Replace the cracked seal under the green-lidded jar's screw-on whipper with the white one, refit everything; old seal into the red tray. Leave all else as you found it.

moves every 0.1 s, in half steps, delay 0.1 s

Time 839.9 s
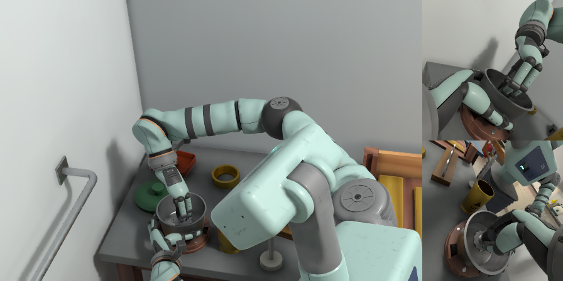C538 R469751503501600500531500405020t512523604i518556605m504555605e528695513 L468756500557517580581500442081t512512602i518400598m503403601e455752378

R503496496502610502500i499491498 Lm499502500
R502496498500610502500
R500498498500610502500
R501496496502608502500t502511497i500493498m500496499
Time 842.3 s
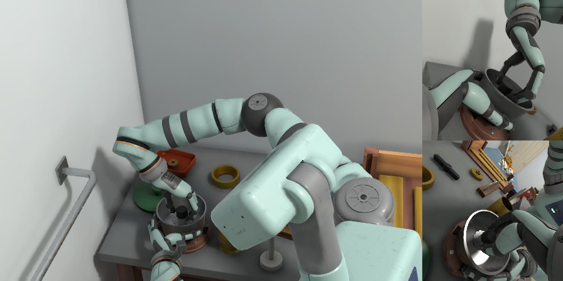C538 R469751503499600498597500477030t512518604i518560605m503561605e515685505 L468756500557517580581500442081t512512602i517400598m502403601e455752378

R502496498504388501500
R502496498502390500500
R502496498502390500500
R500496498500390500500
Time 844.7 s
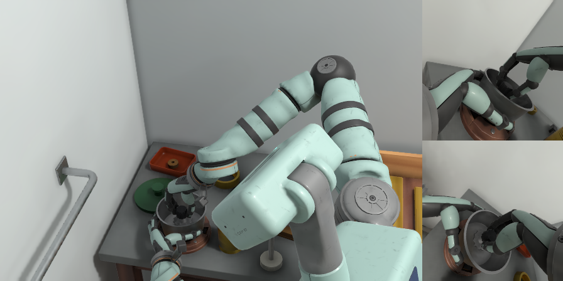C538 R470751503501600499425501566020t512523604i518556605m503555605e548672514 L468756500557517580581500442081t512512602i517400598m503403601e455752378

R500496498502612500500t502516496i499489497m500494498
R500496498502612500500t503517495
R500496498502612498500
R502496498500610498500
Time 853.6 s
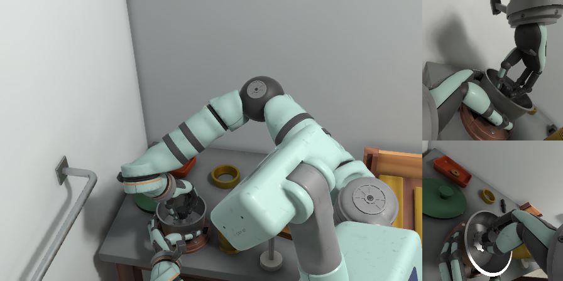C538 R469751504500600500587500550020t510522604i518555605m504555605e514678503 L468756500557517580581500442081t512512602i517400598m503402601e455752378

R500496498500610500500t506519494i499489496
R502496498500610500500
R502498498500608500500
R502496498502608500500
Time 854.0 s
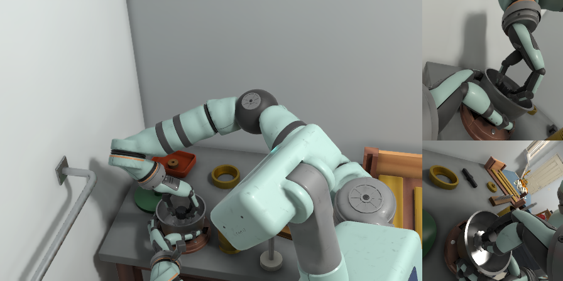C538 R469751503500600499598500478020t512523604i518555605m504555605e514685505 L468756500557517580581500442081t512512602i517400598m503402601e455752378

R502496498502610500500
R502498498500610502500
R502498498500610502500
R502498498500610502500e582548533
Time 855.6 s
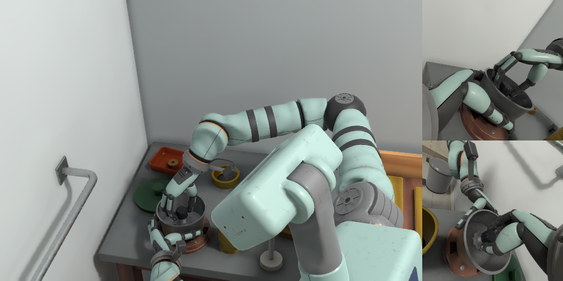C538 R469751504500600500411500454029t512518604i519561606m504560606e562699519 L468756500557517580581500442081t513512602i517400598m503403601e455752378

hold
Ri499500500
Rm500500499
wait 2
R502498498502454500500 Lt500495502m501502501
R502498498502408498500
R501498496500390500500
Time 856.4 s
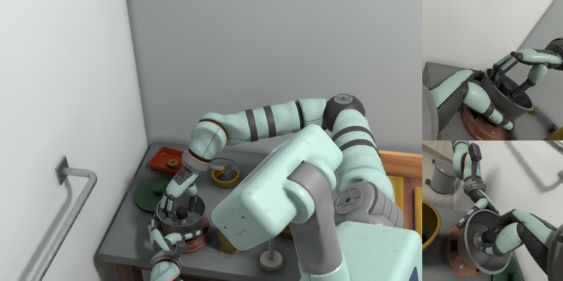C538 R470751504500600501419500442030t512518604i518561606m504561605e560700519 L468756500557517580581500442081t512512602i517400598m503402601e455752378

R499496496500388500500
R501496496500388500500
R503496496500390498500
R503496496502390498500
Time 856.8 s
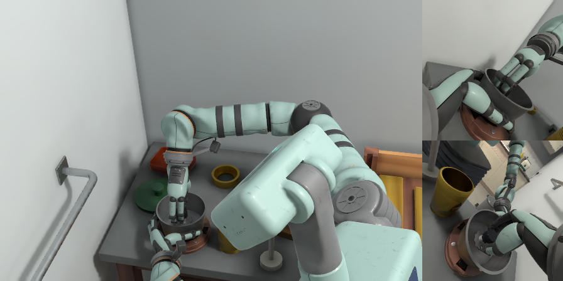C538 R470752504499600500499500400030t512518604i518561606m504561605e536700516 L468756500557517580581500442081t512512603i517400598m503402601e455752378

R501494496502390500500
R501494496502388500500
R502494498502394498500t500503500i500496500m500498500
R502494498502416498500t500505500i500494500m500496500
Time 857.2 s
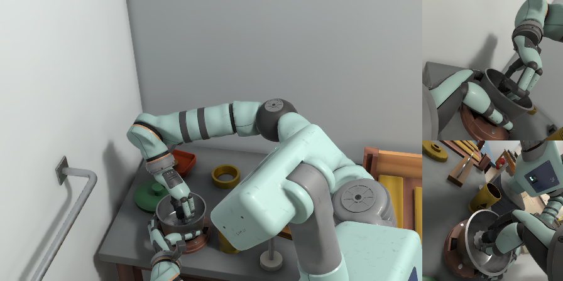C538 R469752503499600499566500425030t512518604i518561606m504561605e523694511 L468756500557517580581500442081t512512603i517400598m503402601e455752378

R502496498502444498500i500494499m500496500
R502496498502470500500t500499500i500493499m500496500
R502496498502490500500t500499500i500499500m500496500
Rm500496500
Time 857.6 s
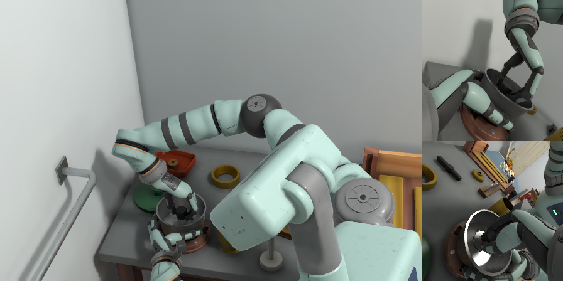C538 R470751503500600499593500462024t513520605i518556606m504556605e516688507 L468756500557517580581500442081t512512603i517400598m503402601e455752378

Rm500495500
R501498496502508500500t500510498i500493498m500498499
R501498496502546500500t502524492i499483494m500493497
R502498498500588500500t504536484i499476489m500489494
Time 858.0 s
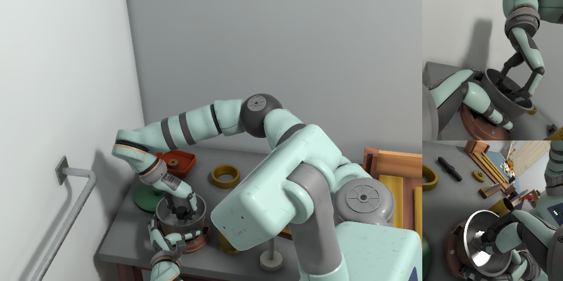C538 R469751503500600500590500456021t513521604i518555605m504554605e518690508 L468756500557517580581500442081t512512603i517400598m503402601e455752378

R502498498498606500500t504529488i499480492m500490496 Lt502496501m499503500
R502496498500606500500t503520493i499486495m500494497
R502496498500588500500t501506499i499495499m500498500
R502496498500564502500t501499500i500501500m501500500
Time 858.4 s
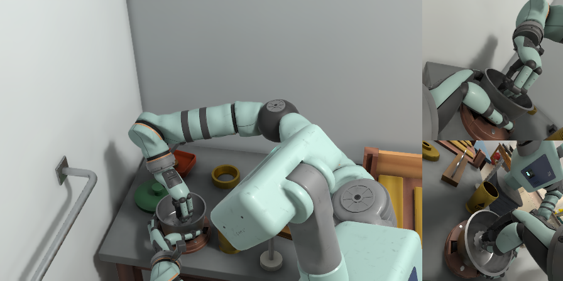C538 R470751503500600500535500406019t511522604i517554605m503554605e531699515 L468756500557517580581500442081t513512603i517400598m503402601e455752378

R500496498500534502500t501498500i500501500m500501500
Rt501498500i500502500m500501500
Rt501497500i500502500m500502500
R501498496500500500500t501497500i500502499m500502499
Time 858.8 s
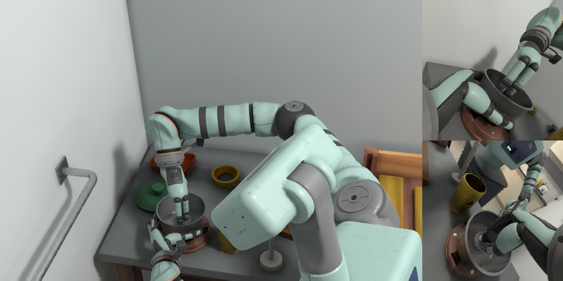C538 R470751503500600500514500401024t512520604i518557606m504556605e535700516 L468756500557517580581500442081t513512602i517400598m502402601e455752378

Rt501499500i500502499
Ri500501500m500501500
R503496496500492500500i500502500m500502500 Lt500496501m501503501
R503496496500458500500m500502500
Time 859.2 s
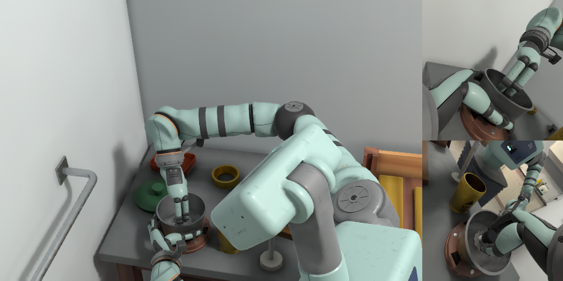C538 R469751503500600500514500401028t512518604i518559605m504558605e535700516 L468756500557517580581500442081t513512602i517400598m502403601e455752378

R502496498502424500500i500501500m500502500
R501496496502408500500
R501494496500404500500
R501494496500402500500
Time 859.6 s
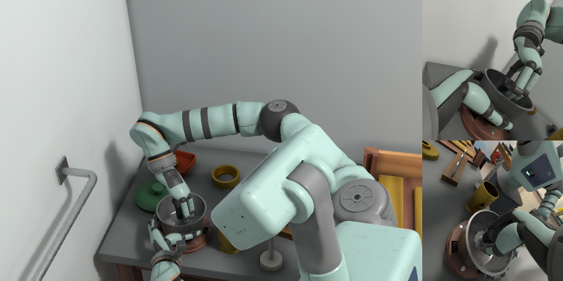C538 R470752503500600500558500418029t513518604i518560605m504560605e525695512 L468756500557517580581500442081t512512602i517400598m503403601e455752378

R500494498502406500500t500502500i500498500m500498500
R502494498502424500500t500504500i500496500m500496500
R503494496502446498500m500496500
R503496496502472498500t500504500i500496500m500496500
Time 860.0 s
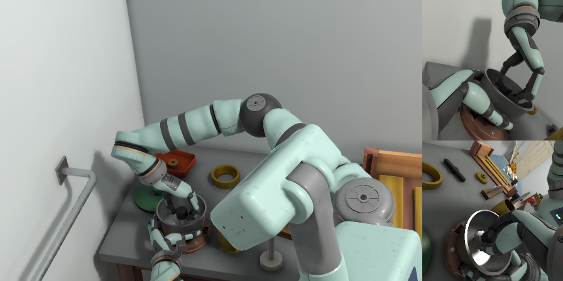C538 R470751503500600499597500476025t513520604i518558605m504558605e515686505 L468756500557517580581500442081t512512602i517400598m503403601e455752378

R501496496500492500500t500499500i500496500m500496500
Ri500496500m500496500
Rt500507499i500497499m500499500
R503498496500508500500t502523493i499488496m500495498
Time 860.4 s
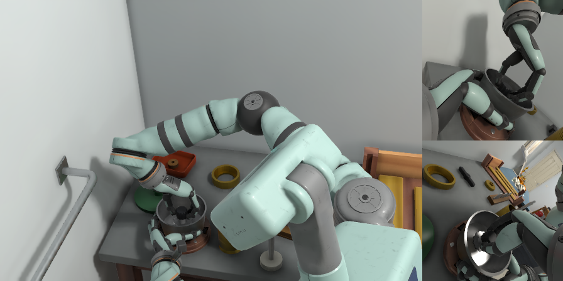C538 R470751503500600499599500484023t513519604i518555605m504555605e515685505 L468756500557517580581500442081t512512602i517400598m503403601e455752378

R501498496502546500500t503535485i499480491m500490495
R501498496500584500500t504537482i499477490m500488495
R502496498500582500500t504536482i499476489m501487494
R504496499500560500500t504533485i499478491m501488495
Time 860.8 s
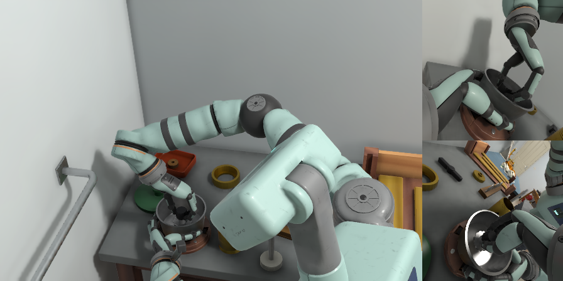C538 R469751503500600500584500446018t513523604i517555605m503554605e519691509 L468756500557517580581500442081t512512602i517400598m503403601e455752378

R503496496500532500500t504532485
Rt503526490i501482494m501491497
Rt503528488i503480493m501490496
Rt503532486i502478491m501489495
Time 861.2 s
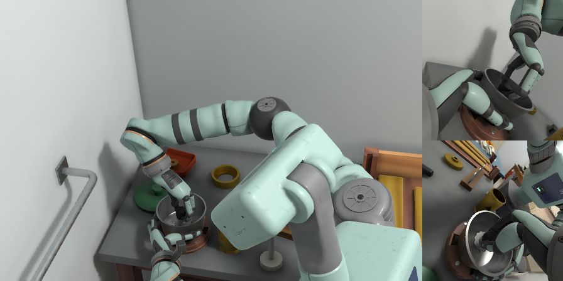C538 R470751504500600500572500430019t513523604i515555605m503554605e521693510 L468756500557517580581500442081t512512602i517400598m503403601e455752378

R503496496500504500500t501527489i500482493m501491496
R503498496500526500500
R501498496500550502500
R503496496500556500500t503530487i500480492m501489495
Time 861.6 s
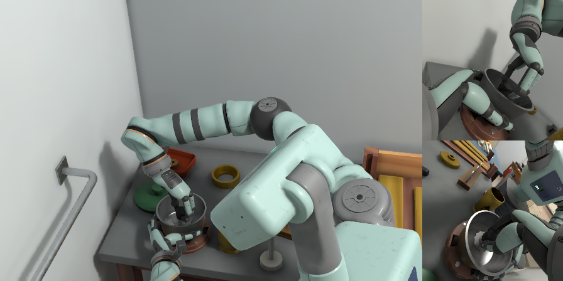C538 R470751503500600500566500425019t512523604i517555605m503554605e522694511 L468756500557517580581500442081t512512602i517400598m503403601e455752378

R502496498500546500500t504533485i500478491m501487495
R501496496500526500500t505532486
R501496496500510500500t504528489i498482493m500489496
Rt505531486i495482492m500487494
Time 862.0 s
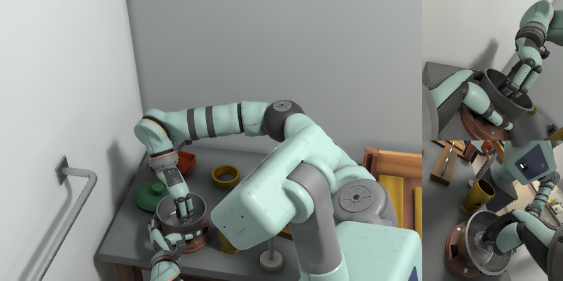C538 R470751503500600500538500408018t511523604i522553605m504555605e529698514 L468756500557517580581500442081t512512602i517400598m503403601e455752378

Rm500488495
R501496496500504500500t507533484i497480491m500487494
R501498496500526500500t506527489i497484493m500489495
R501498496502550502500t507528488i498483493
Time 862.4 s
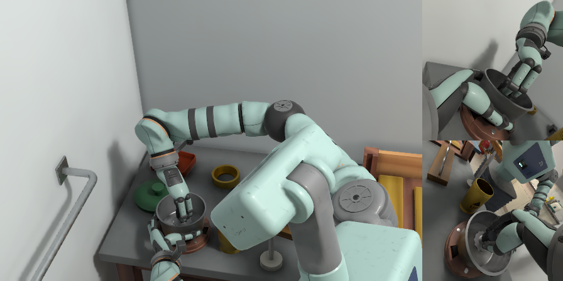C538 R470751503500600500533499406018t511523604i518554605m504555605e531699515 L468756500557517580581500442081t512512602i517400598m503403601e455752378

R502496498502554502500t507532486i499480492m500488495
R502496498500546500500t507535483i498478490m500486494
R500496498498528500500t508536481i497477489
hold
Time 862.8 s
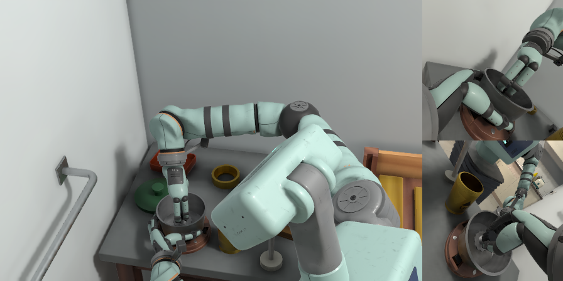C538 R470751503500600500501500400018t511523604i517554605m503555605e538701517 L468756500557517580581500442081t512512602i517400598m503403601e455752378

hold
hold
R503496496502506500500
R503496496502514500500
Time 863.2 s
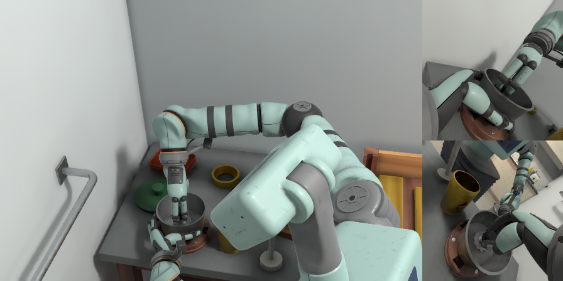C538 R470751503500600500496500400018t513524604i519554605m503554605e540702517 L468756500557517580581500442081t512512602i517400598m503403601e455752378

R502496498500528500500
R500496498500536500500
R500496498500526500500
hold
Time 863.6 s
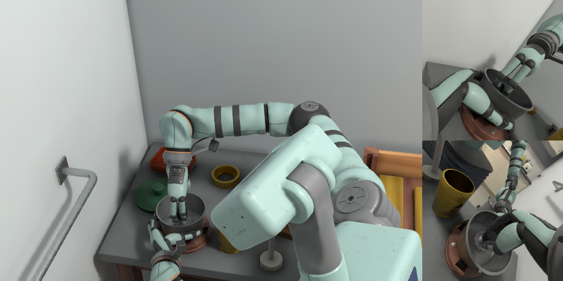C538 R470751503500600500476500403018t511524604i520554605m503555605e545703518 L468756500557517580581500442081t512512602i517400598m503403601e455752378

hold
R500496498500512500500
R500496498502526500500
R500496498502536500500t511535482i497476489m501485493
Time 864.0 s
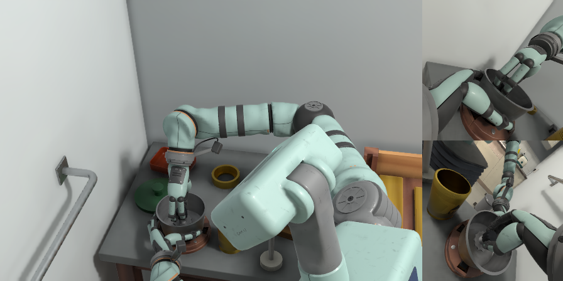C538 R470751503500600500468500405018t510524604i520553605m503555605e547703519 L468756500557517580581500442081t512512602i517400598m503403601e455752378

R500496498500540502500
R500496498500526502500
R500496500500510500500
hold
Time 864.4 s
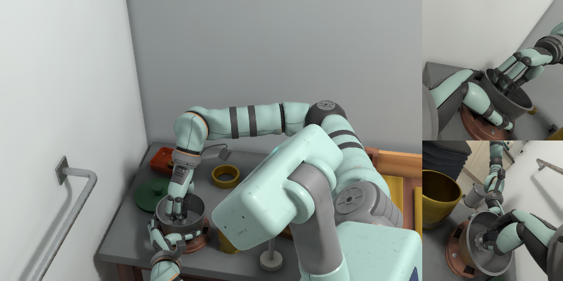C538 R470751503500600500450499414018t509524604i518554605m503555605e552703519 L468756500557517580581500442081t512511602i517400598m503402601e455752378

hold
R498496500502522500500t513536481i499476489m501484493
R498496500502540500500
R500496500502548500500
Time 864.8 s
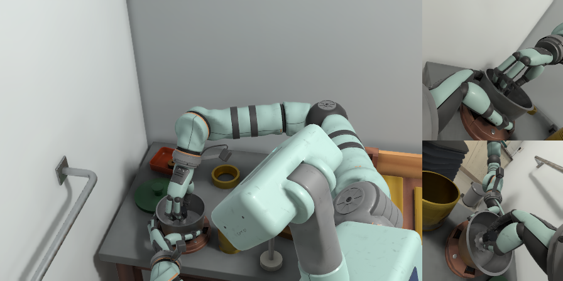C538 R470751503500600500444500417018t509524604i518554605m503555605e553703519 L468756500557517580581500442081t512511602i517400598m503402601e455752378

R500496500500546500500
R500498500500528502500
Rt517536481
R500496502502504500500
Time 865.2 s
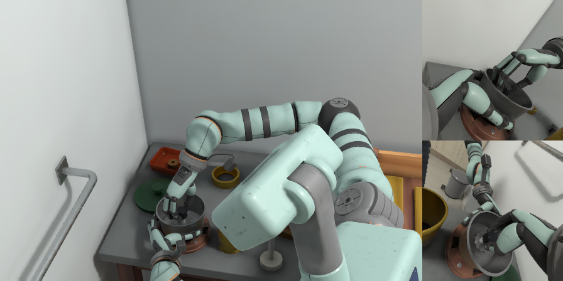C538 R470751503499600499423499436018t506524603i518553605m504556605e559702519 L468756500557517580581500442081t512511602i517400598m503402601e455751378

Rt519537480
hold
R500498502502506500500
R500498502502524500500
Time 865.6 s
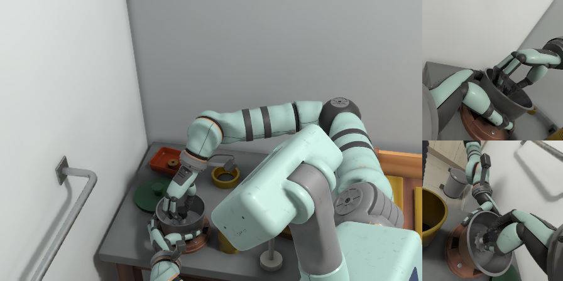C538 R470751503500600499423499436018t506524603i518553605m504556605e559702519 L468756500557517580581500442081t513511602i517400598m503402601e455751378

R499496504502540500500t520537479m500484492
R499496504500532500500
hold
hold
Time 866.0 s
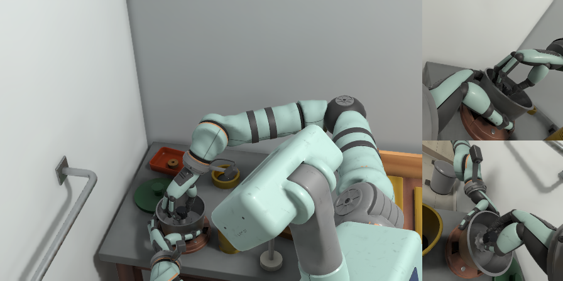C538 R470751502500600499413499452018t507524603i518553605m503556605e562701519 L468756500557517580581500442081t513511602i517400598m503402601e455751378

hold
Rt512520494i499488496m501491497
Rt500501500i500499500m500499500
Rt500499500i500501500m500501500
Rt501499500i499502500m499501500
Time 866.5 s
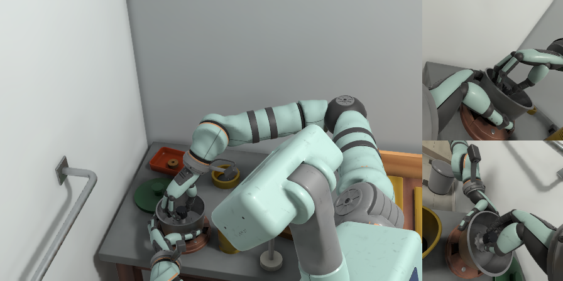C538 R470751503500600499412499452020t504522604i519553605m503557605e562700519 L468756500557517580581500442081t513511602i517400598m503402601e455751378

Rt502498500i499502500m500502500
Rt502498500i499503500m500502500
Rt505494500i499507500m500505499
Rt505496501i499508500m500503500
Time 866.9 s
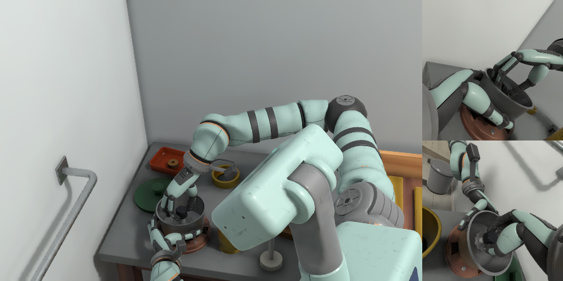C538 R470751503500600499412499453025t506520603i519556605m503559605e562700519 L468756500557517580581500442081t513511602i517400598m503402601e455752378

Rt505498501i499506500m501501500
Ri500501500
Rt502501500i500498500
hold
R500498498502476500500
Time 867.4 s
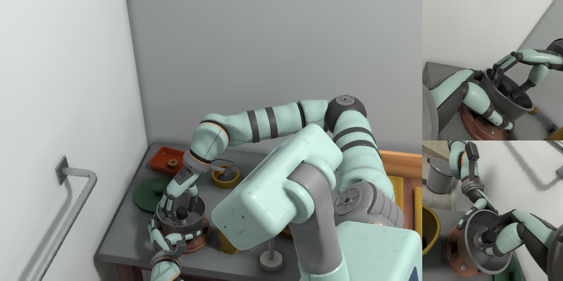C538 R470751503500600500412500453031t512517604i518561605m503561605e562700519 L468756500557517580581500442081t512512602i517400598m503403601e455752378

R502498498502434498500
R501496496500404498500
R499496496500396500500
R501494496500408502500t501504500i500496500m500495500
